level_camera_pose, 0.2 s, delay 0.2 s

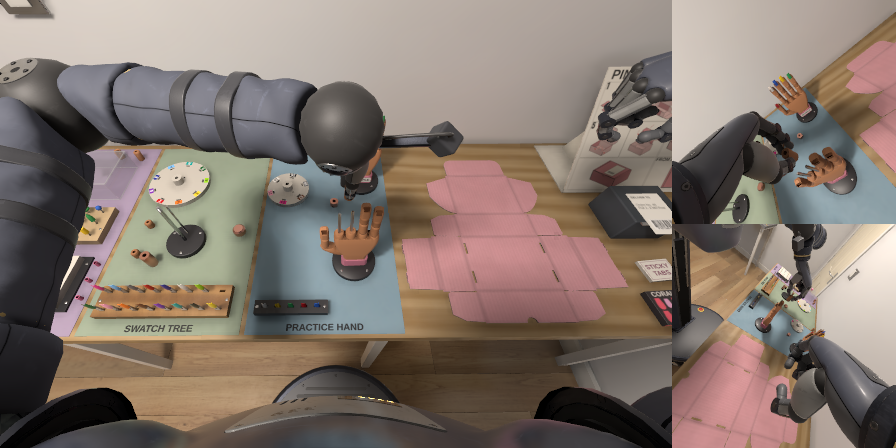R 409 267 321, 0 100 0, -100 0 8, 14, tips 17 26 106, 17 67 108, 6 43 74, -10 40 66, -21 39 60. L 23 349 310, 0 100 1, -2 1 -100, 10, tips 16 -34 124, 24 -60 126, 6 -59 125, -10 -42 59, -22 -40 54. Base. Head 0 56. Camera 590, 0 83 56, 100 0 0
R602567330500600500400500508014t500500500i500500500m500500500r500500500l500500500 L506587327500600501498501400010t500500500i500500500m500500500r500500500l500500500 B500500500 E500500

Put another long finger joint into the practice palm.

Rt499500500i500499500m500501499 L507588323500600500500500400000t500495499i499504498m500502499r500501501
